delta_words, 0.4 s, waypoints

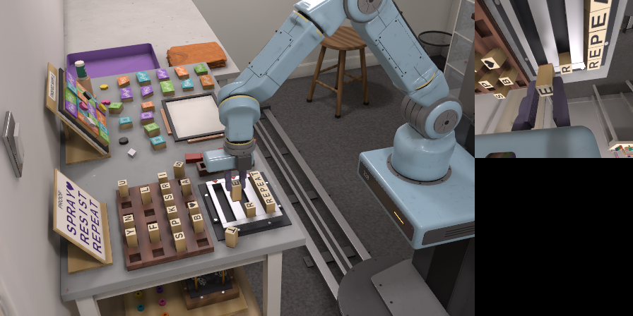R -15 706 889, -1 100 -8, 96 3 27, 20. Base. Camera 794, -2 58 81, 100 3 0

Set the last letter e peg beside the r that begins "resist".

R right 26 down 10 away 16 tipaway 1 tipright 2 close 20 B500500500
